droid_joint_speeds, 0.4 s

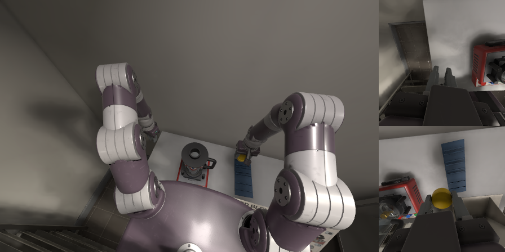R joints -6 24 31 108 -1 17 1, 391 -157 258, 1 -1 -100, 10 -100 1, 46. L joints 26 31 22 110 -1 17 -39, 368 341 251, 0 0 -100, -24 -97 0, 17. Torso joints 898. Base. Camera 13 21 965, 57 16 -81, 28 -96 0

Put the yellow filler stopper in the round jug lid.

[-0.65, -0.48, -0.21, 0.24, -0.01, 0.45, 0.66, 0.62, 0.00, 0.00, 0.00, 0.00, 0.00, 0.00, 0.00, 0.82, 0.000, 0.000, 0.000, 0.000]
